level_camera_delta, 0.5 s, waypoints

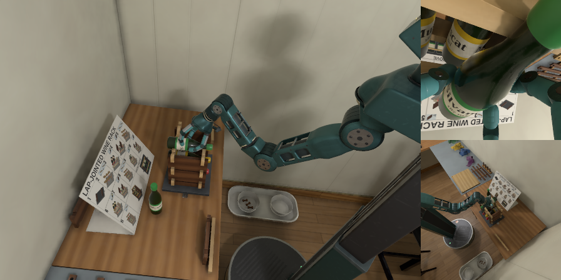R -22 774 732, -52 77 -36, 3 -41 -91, 47, tips 0 -48 152, 21 12 149, -19 11 149. Base. Camera 1026, 7 71 70, 100 -10 0

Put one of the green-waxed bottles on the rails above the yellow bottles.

R500501499500500500506t500496500i503502500m496502500 B500500500
